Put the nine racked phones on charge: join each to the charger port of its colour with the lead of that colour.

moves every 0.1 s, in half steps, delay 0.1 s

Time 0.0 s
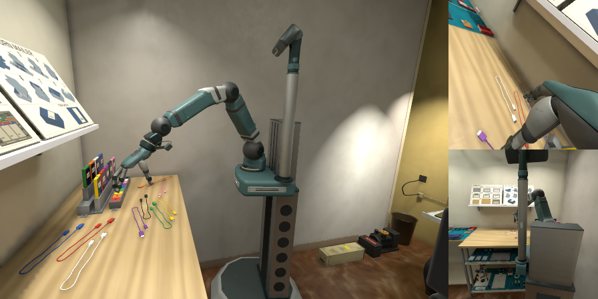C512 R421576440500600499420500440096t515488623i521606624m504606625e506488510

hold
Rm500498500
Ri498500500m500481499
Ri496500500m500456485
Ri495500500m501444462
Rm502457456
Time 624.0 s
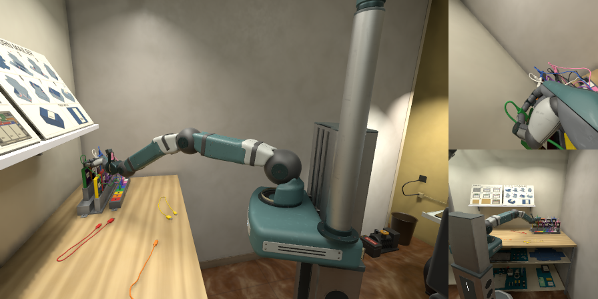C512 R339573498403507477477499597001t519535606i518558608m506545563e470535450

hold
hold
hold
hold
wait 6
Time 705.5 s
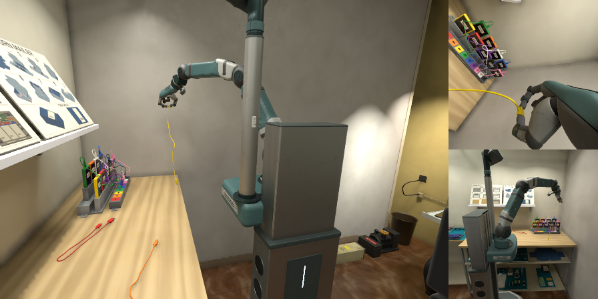C512 R427507568502581559400500504003t518533607i524559608m507545562e522473482

R567498541500514500500t504511495i497488492
R578498545500516500500t503507496i496492495
R587498548500516500500t502506497i496494496
R593496549499518498500
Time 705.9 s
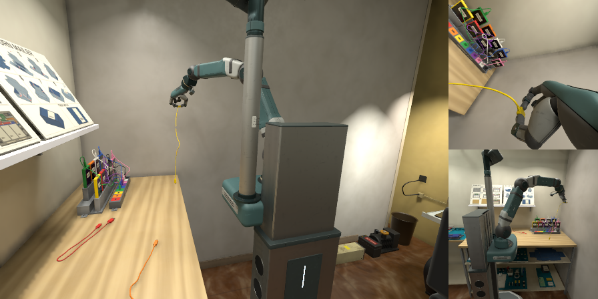C512 R443507577508581558401500514004t520533607i519559608m507545562e529471481

R598496545499518498500t500507497
R599498543502518499500t500508496i501493496
R601496539502518499500t500507497i501494497
R603496535500518500500t499508496i501493496
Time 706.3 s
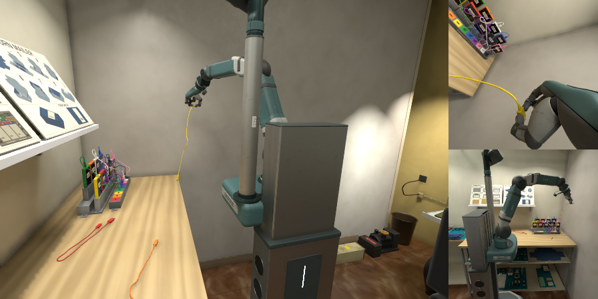C512 R461506584515581557403500526004t520533607i518560608m507545562e534469480

R605498531500520500500t500509496i502492496
R605498528500520500500t500511495i502491495
R607498524499518498500t500512494i502489494
R606496520499518498500t500513494i502488493
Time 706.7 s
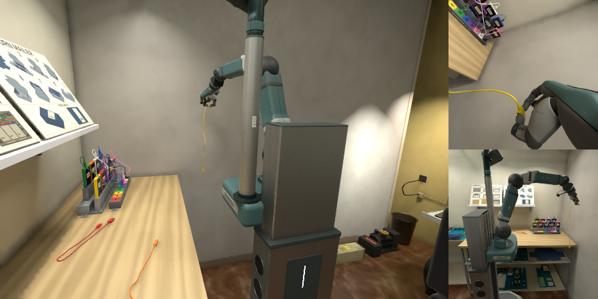C512 R483506590523581554408500539004t520533607i519560608m507545562e541466477

R607496514500520500500
R608498510500520500500
R609496508502520499500
R609496505500520500500
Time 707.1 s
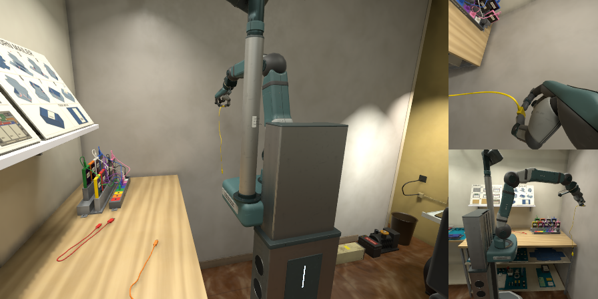C512 R508505593531581550416499554004t519534607i520560608m507545562e548464470

R608498498499520498500
R607498493499520498500
R609496489500520500500
R607496486500522500500
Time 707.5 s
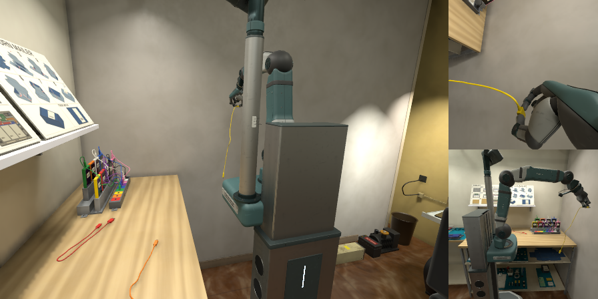C512 R528505592538581545423500564004t519534607i520560608m507545562e551464466

R600496481499520498500
R593498479499518498500
R581498479500516500500
R567498482500514500500
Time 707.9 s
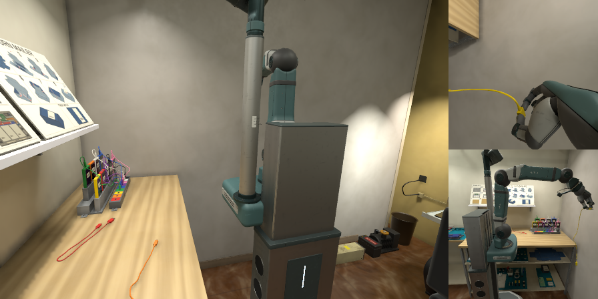C512 R550504586544581539434500575004t519534607i520560608m507545562e553463458

R554498485499512498500t501511494i500489493
R543498486499508498500t500507497i499492496
R527498492t501505497i500494496
R510500497500502500500i501494497
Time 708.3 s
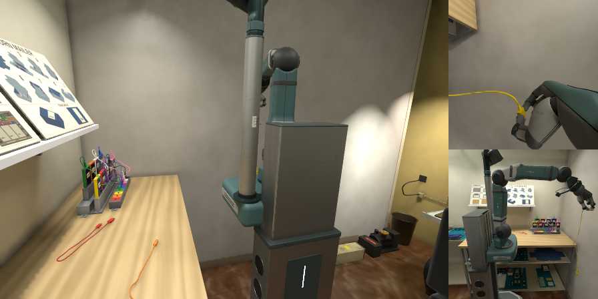C512 R558504584547581536439500579004t519533607i518560608m507545562e553463456

hold
R501500502t499506498
hold
hold
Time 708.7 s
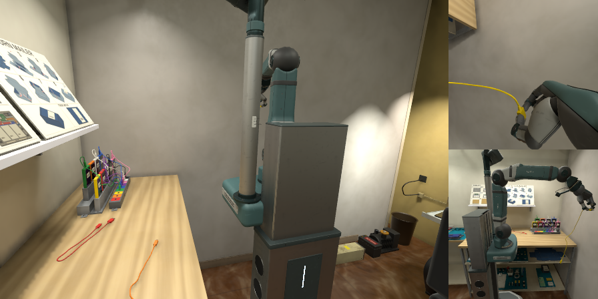C512 R559504584547581535439500580004t519533607i518560608m507545562e553463455

hold
B493500500
B480500499
B465500498
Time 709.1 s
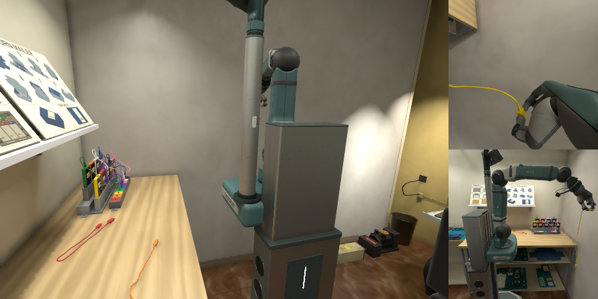C512 R559505583547581535439501580004t518533607i518560608m507545562e553463455

B453500497
B445500497
B442500497
B443500497
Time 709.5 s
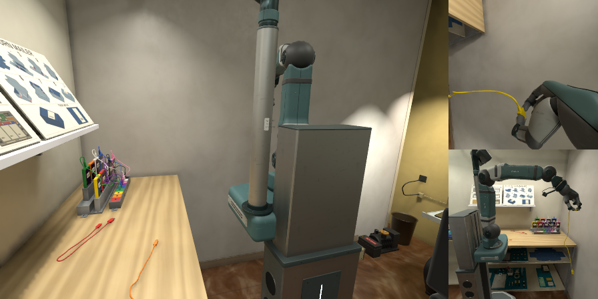C512 R566504562547581535440500580004t518533607i518560608m507545562e559463437

B449500497
B459500497
B473500498
B488500499
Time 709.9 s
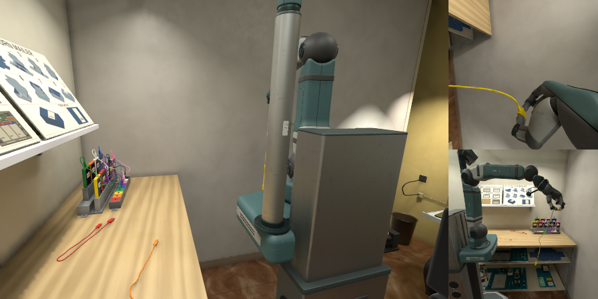C512 R573504541547581535441500580004t518533607i518560608m507545562e565463415

B498500503
B501500511
B501500520
B500500528
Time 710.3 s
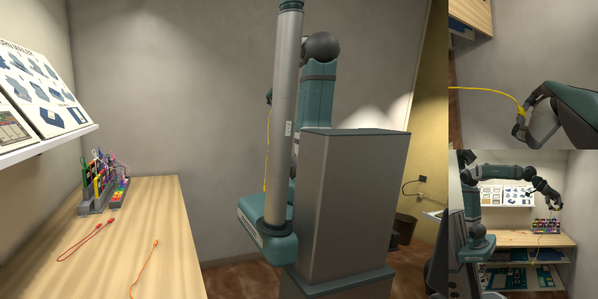C512 R569504541546581536439500579004t518533607i518560608m507545562e565463413

B500500536
R498500501 B500500543
B500500550
B500500556
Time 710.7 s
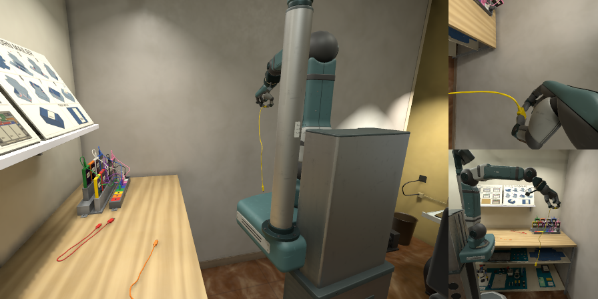C512 R554504540542581541431500572004t518533607i518560608m507545562e564463412

R499500498 B500500562
B500500567
B500500572
B500500575
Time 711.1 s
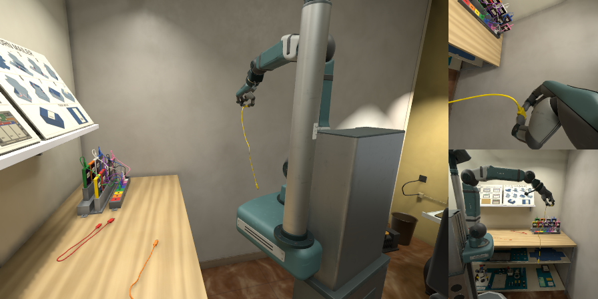C512 R524504533532581549417500555004t518533607i518560608m507545562e561463410

B500500579
B500500582
B500500583
R498500500 B500500584
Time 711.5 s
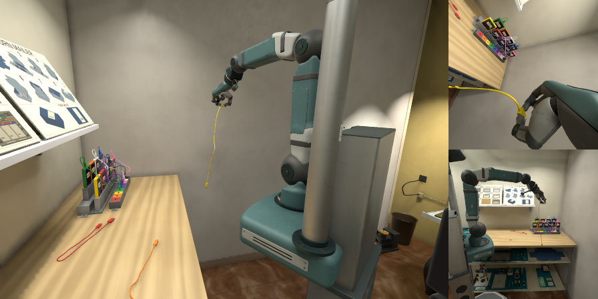C512 R497504520521581555407500536004t518533607i518560608m507545562e559463409

B500500583
B500500582
Rt499506497i501494496 B500500580
B500500578
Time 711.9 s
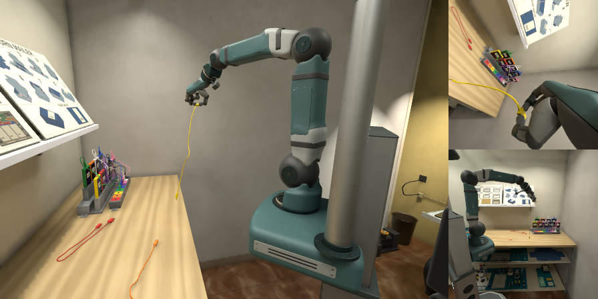C512 R466504495505581558400500509004t518533607i518560608m507545562e556463405

B500500574
B500500570
B500500565
B500500561
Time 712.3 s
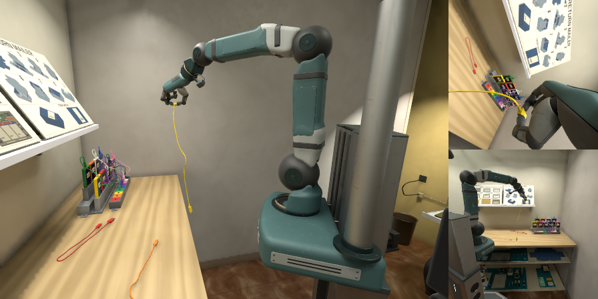C512 R447504471493581558401500488004t517533606i518560607m507545562e555463402

B500500554
R502500501 B500500547
B500500540
B500500533
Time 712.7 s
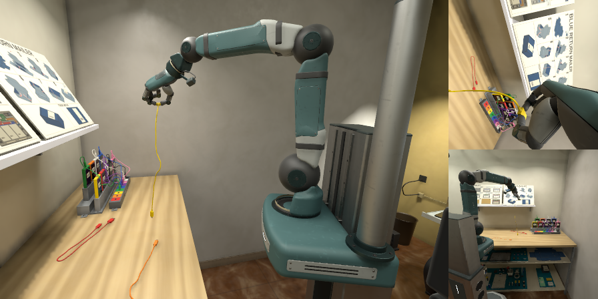C512 R439504454485581557403500475004t517533606i518560607m507545562e555463400

B500500525
B500500516
R501500503 B500500508
B505500502
